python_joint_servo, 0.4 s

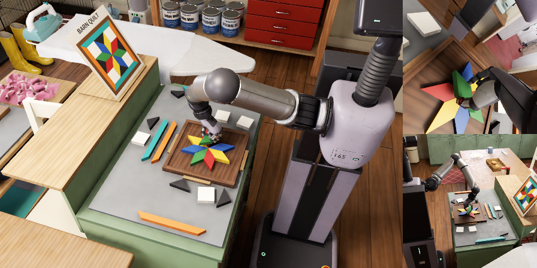R joints 139 42 -92 118 -131 64 -38, 12 -444 926, -4 -24 -97, 21 95 -24, 21, tips 13 16 105, 13 62 106, 6 38 53, -8 36 47. Torso joints 799. Base. Camera 870 -234 1846, -67 -19 -71, -27 96 0
arm.servo_j([2.427, 0.737, -1.607, 2.053, -2.284, 1.112, -0.670])
arm.gripper.move(0.021)
arm.move_thumb(0.013, 0.016, 0.105)
arm.move_index(0.013, 0.062, 0.106)
arm.move_middle(0.006, 0.038, 0.053)
arm.move_ring(-0.008, 0.036, 0.047)
torso.move(0.799)
base.move(0.000, 0.000, 0.000)

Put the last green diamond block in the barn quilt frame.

arm.servo_j([2.462, 0.733, -1.681, 2.184, -2.303, 0.974, -0.950])
arm.gripper.move(0.006)
arm.move_thumb(0.015, 0.031, 0.101)
arm.move_index(0.014, 0.047, 0.102)
